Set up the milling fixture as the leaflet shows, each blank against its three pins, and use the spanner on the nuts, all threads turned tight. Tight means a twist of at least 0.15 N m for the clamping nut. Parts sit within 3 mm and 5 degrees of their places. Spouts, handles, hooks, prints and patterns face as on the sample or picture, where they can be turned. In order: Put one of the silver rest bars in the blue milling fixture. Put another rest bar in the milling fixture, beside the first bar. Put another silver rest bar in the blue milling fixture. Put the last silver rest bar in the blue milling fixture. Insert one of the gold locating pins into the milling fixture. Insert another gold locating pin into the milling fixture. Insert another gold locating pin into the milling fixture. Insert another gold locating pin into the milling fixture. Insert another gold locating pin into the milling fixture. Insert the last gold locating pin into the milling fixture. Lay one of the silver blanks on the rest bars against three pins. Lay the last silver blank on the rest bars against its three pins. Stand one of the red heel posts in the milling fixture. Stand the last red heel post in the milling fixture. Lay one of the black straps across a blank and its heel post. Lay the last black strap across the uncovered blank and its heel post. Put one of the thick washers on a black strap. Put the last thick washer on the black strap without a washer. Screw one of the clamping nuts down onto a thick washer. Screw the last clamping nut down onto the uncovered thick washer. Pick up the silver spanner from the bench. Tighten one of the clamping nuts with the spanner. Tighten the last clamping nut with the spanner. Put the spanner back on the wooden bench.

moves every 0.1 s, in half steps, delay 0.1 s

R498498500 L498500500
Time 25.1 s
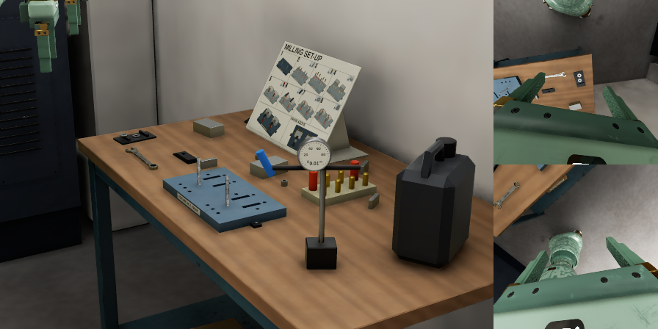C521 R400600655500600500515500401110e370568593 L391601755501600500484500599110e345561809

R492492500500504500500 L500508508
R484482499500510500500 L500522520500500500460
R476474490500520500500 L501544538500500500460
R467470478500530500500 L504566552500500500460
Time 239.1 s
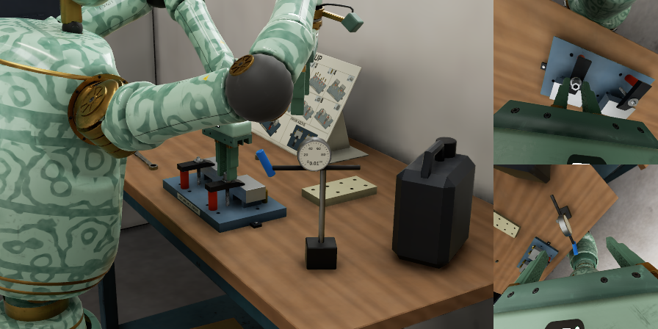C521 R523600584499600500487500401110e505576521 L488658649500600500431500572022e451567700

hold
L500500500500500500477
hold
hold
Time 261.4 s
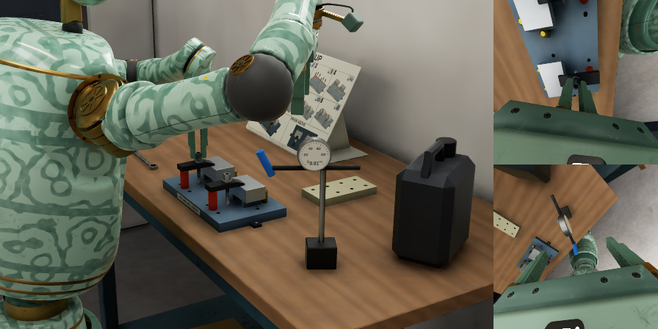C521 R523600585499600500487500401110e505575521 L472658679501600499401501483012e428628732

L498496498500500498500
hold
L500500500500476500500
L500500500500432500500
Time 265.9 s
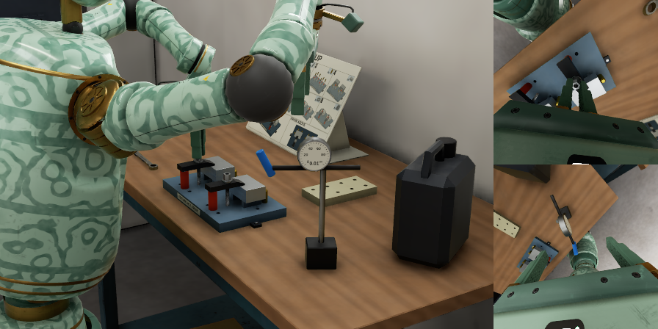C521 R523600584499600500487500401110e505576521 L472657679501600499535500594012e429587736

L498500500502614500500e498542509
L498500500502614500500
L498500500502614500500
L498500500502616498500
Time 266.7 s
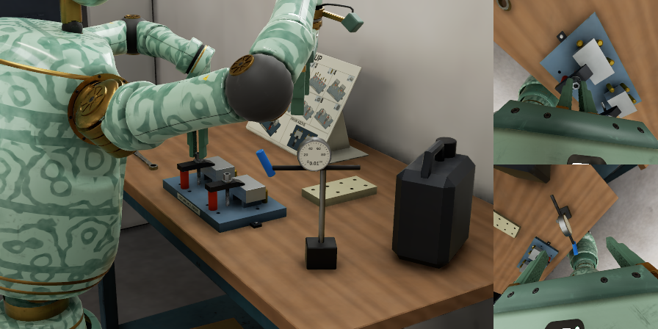C521 R523600584499600500487500401110e505575521 L471657679501600500590499456012e429602738

L500500500500614500500
L500500500500614498500
L500500500500614498500
L500500500500614498500e499544492
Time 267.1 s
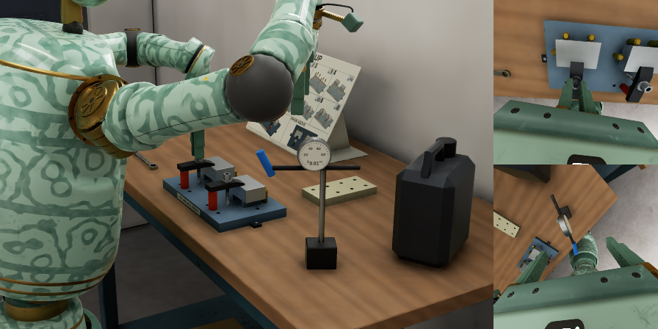C521 R523600584499600500487500401110e505576521 L471657679501600500528499404012e429610737

L500500500500614498500
L500500498500614498500
L500500498500614500500
L500500498500614500500e499544486
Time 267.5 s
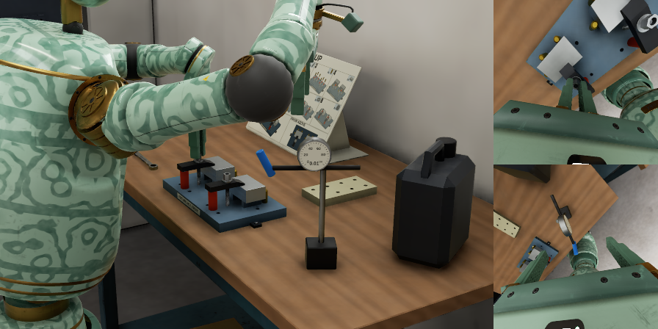C521 R523600584499600500487500401110e505576521 L471657679501600500448500415012e428618736

L500500498500606498500
L500500498500568498500
L499500496500526500500
hold
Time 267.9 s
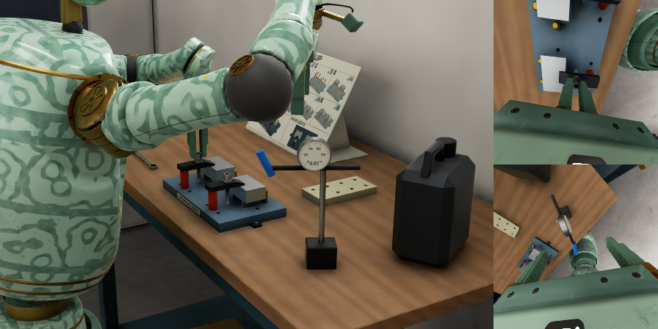C521 R523600585499600500487500401110e505576521 L471657679501600499408501460012e428625734

hold
L499500496500500500510
hold
L500500498500492500500
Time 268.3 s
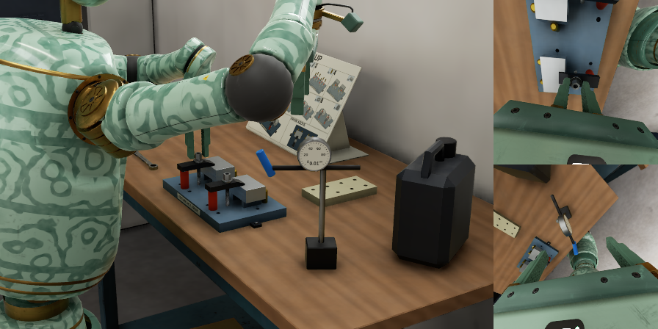C521 R523600584499600500487500401110e505576521 L472657679501600500408501461022e429625733

L498500500500454498500
L498498500500414498500
L498498500500394500500
L500498500498390500500e500466510
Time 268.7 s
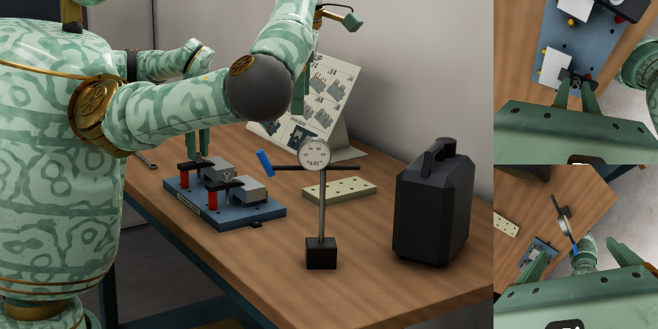C521 R523600584499600500487500401110e505576521 L471657679502600500431501427022e429622735

L500498500498390500500
L498498500500390500500
L498498500500388500500
L500498500500388500500e499468506
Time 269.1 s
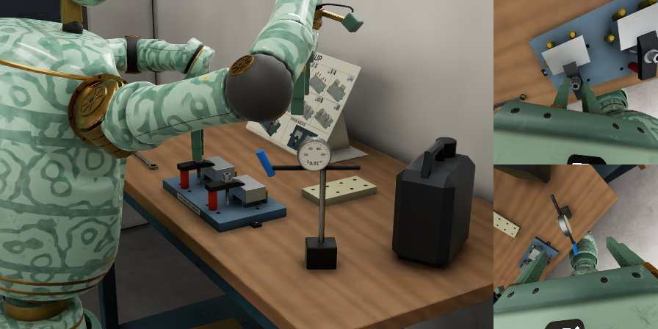C521 R523600584499600500487500401110e505576521 L471657679501600500505500400022e429614737

L500500500500390500500
L500500500500390500500
L498498500500390500500
L498498500500390500500
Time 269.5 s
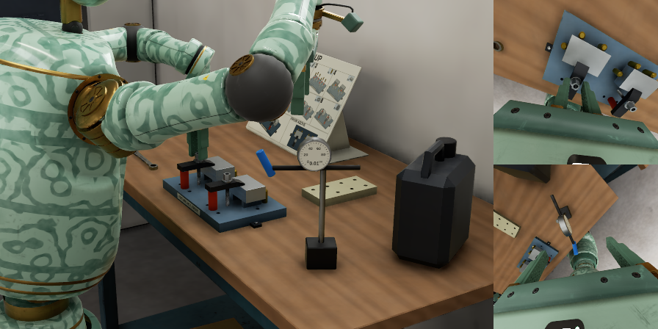C521 R523600584499600500487500401110e505576521 L472658679501600500576499435022e429607738

L498498500500390500500
L500498500500390500500
L500498500498390500500e502472498
L500500498498390500500
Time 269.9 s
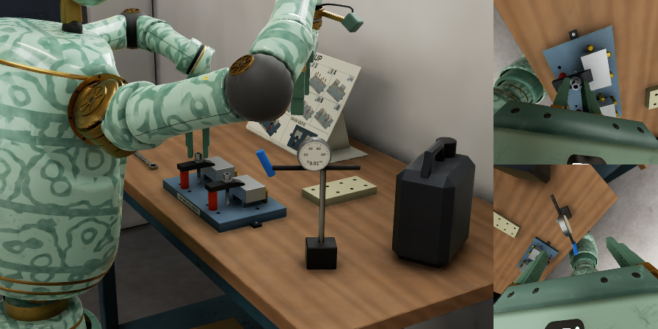C521 R523600584499600500487500401110e505576521 L472657679501600501600499509022e429598738

L498500500500390500500
L498498500500390500500
L498498500500388500500
L500498500500388500500
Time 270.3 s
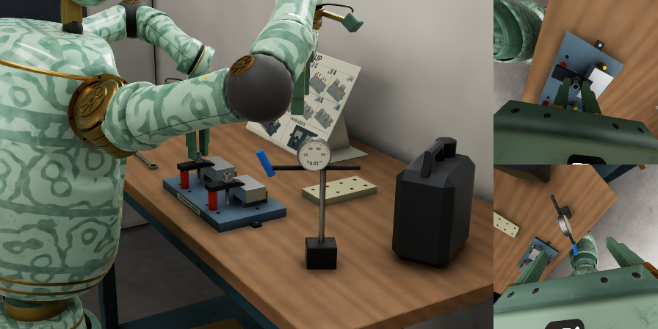C521 R523600584499600500487500401110e505576521 L471658679501600500563499578022e429592737

L500498500500390500500
L500498500498390500500e499474494
L498500500498390500500
L498500500500390500500
